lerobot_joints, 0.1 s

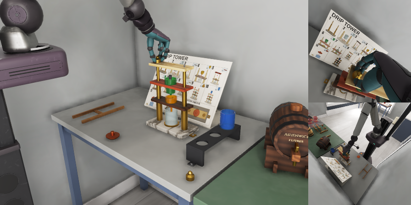R joints 28 35 26 115 61 -9 -73, 547 -29 297, 0 1 -100, 100 -2 0, 17, tips 13 29 124, 24 61 125, 6 61 124, -10 40 58, -21 40 53. Torso joints 859. Base. Camera -166 -886 526, 58 73 -36, 77 -64 -4
{"j1.pos": 27.9, "j2.pos": 35.3, "j3.pos": 25.6, "j4.pos": 115.0, "j5.pos": 60.7, "j6.pos": -9.4, "j7.pos": -73.1, "grip.pos": 18, "thumb_x.pos": 13.2, "thumb_y.pos": 28.6, "thumb_z.pos": 123.6, "index_x.pos": 24.4, "index_y.pos": 60.8, "index_z.pos": 124.6, "middle_x.pos": 5.6, "middle_y.pos": 61.3, "middle_z.pos": 123.8, "ring_x.pos": -9.9, "ring_y.pos": 40.4, "ring_z.pos": 58.4, "little_x.pos": -21.1, "little_y.pos": 39.7, "little_z.pos": 52.7, "t1.pos": 859.3, "forward.pos": 0.0, "left.pos": 0.0, "turn_left.pos": 0.0}

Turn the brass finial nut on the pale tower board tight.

{"j1.pos": 15.5, "j2.pos": 35.8, "j3.pos": 23.2, "j4.pos": 112.7, "j5.pos": 89.4, "j6.pos": -33.8, "j7.pos": -64.2, "grip.pos": 3, "thumb_x.pos": 19.2, "thumb_y.pos": 59.6, "thumb_z.pos": 111.6, "index_x.pos": 21.6, "index_y.pos": 47.4, "index_z.pos": 118.9, "middle_x.pos": 5.6, "middle_y.pos": 51.3, "middle_z.pos": 118.8, "ring_x.pos": -9.5, "ring_y.pos": 41.3, "ring_z.pos": 57.0, "little_x.pos": -21.0, "little_y.pos": 40.6, "little_z.pos": 51.3, "t1.pos": 859.5, "forward.pos": 0.1, "left.pos": 0.0, "turn_left.pos": 0.0}
